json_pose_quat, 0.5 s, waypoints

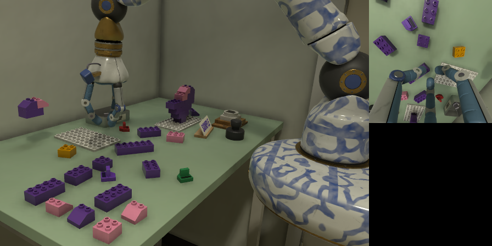R 558 148 99, 5 -1 -100, 93 -35 5, 21, tips 0 -18 146, 16 10 147, -16 9 146. Base. Camera 113 745 323, 37 -88 -30, -92 -40 5
{"arm": {"position": [0.558, 0.148, 0.099], "rotation": [0.019, 0.823, 0.568, 0.018], "gripper": 0.021, "thumb": [0.000, -0.018, 0.146], "index": [0.016, 0.010, 0.147], "middle": [-0.016, 0.009, 0.146]}, "base": [0.000, 0.000, 0.000]}

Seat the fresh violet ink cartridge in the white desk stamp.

{"arm": {"position": [0.491, 0.243, 0.071], "rotation": [0.004, 0.938, 0.346, 0.004], "thumb": [0.000, -0.019, 0.147], "index": [0.017, 0.010, 0.147]}}
